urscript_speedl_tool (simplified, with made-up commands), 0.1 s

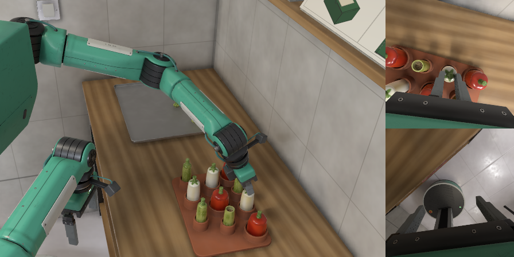R -229 814 752, 0 100 0, -19 0 -98, 110. L 205 882 969, 35 93 13, 35 0 -94, 22. Base. Camera 1854, 3 57 82, 100 -5 0

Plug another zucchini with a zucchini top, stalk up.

right: speedl(in_tool([0.000, 0.000, 0.000, 0.00, 0.00, 0.00]), a=5)
right: rq_move(0)
left: speedl(in_tool([0.031, -0.127, -0.079, 0.00, 0.00, 0.00]), a=5)
left: rq_move(205)
set_base([0.000, 0.000, 0.00])
